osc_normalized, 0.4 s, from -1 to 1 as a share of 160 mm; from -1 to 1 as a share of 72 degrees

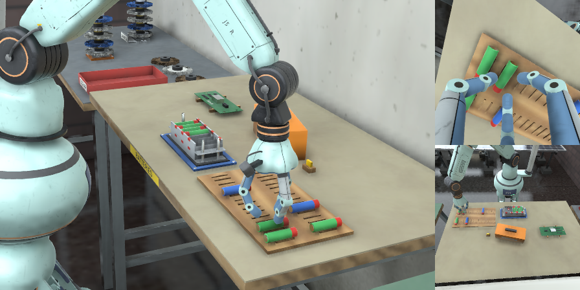R 343 -407 44, 0 -7 -100, 0 100 -7, 36, tips 0 -26 147, 23 13 146, -22 13 146. Base. Camera -205 -1324 629, 39 83 -39, 91 -42 2

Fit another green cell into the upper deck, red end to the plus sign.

[0.001, 0.000, -0.111, 0.000, 0.000, 0.000, 0.63, 0.000, 0.037, 0.000, -0.024, -0.013, 0.000, 0.025, -0.013, 0.000, 0.000, 0.000, 0.000]
